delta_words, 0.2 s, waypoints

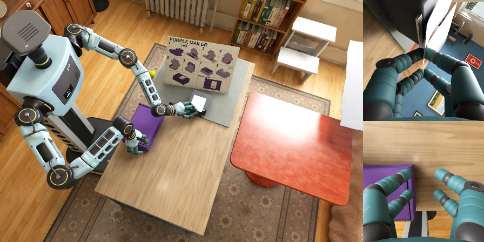R -154 1155 395, 22 97 -9, -37 0 -93, 31, tips 18 -24 131, 19 24 131, -19 24 131, -19 -24 131. L 134 1198 634, 91 36 23, 20 -83 52, 0, tips 19 5 129, 19 -4 129, -19 -4 130, -19 5 130. Base. Camera 2094, 4 90 43, 100 -5 0

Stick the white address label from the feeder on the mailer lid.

R right 0 tipaway 0 open 1t500499500i500500500m500500500r500500501 L left 8 up 54 near 17 tipaway 0t499484492i500523486m500525484r500476485 B500500499
